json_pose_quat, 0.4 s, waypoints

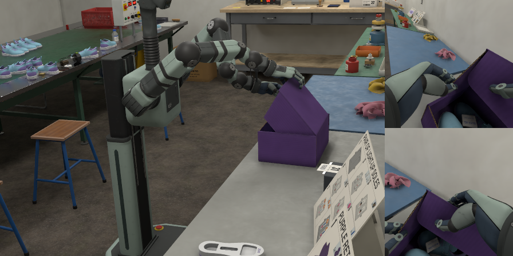R 636 39 255, 31 40 -86, 95 -8 30, 39, tips 14 13 104, 17 64 105, 3 66 105, -11 65 102. L 591 103 193, 85 -37 -37, -35 -93 11, 0, tips 13 -34 104, 20 -43 105, 6 -44 105, -8 -36 47. Base. Camera 959 -2017 843, -33 88 -34, 94 33 -6
{"right": {"position": [0.636, 0.039, 0.255], "rotation": [0.037, -0.685, -0.679, -0.261], "gripper": 0.039, "thumb": [0.014, 0.013, 0.104], "index": [0.017, 0.064, 0.105], "middle": [0.003, 0.066, 0.105], "ring": [-0.011, 0.065, 0.102]}, "left": {"position": [0.591, 0.103, 0.193], "rotation": [0.146, 0.818, -0.118, 0.544], "gripper": 0.000, "thumb": [0.013, -0.034, 0.104], "index": [0.020, -0.043, 0.105], "middle": [0.006, -0.044, 0.105], "ring": [-0.008, -0.036, 0.047]}, "base": [0.000, 0.000, 0.000]}

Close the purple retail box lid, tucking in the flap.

{"right": {"position": [0.637, 0.038, 0.254], "rotation": [0.035, -0.686, -0.678, -0.260], "gripper": 0.020, "thumb": [0.013, 0.022, 0.103], "index": [0.017, 0.060, 0.105], "middle": [0.003, 0.063, 0.105], "ring": [-0.011, 0.064, 0.102]}, "left": {"rotation": [0.148, 0.818, -0.119, 0.543], "thumb": [0.017, -0.062, 0.090], "index": [0.017, -0.035, 0.102], "middle": [0.004, -0.030, 0.097]}}
